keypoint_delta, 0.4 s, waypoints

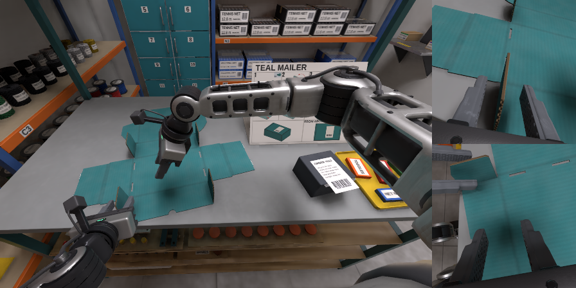R -152 379 291, -46 88 -11, -24 0 97, 40. L -254 441 218, -20 54 82, 97 0 24, 40. Base. Head -15 45. Camera 499, 0 71 71, 100 0 0

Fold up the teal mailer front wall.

R500500500500500500500500500 L503518488499489506499489506 B500500500
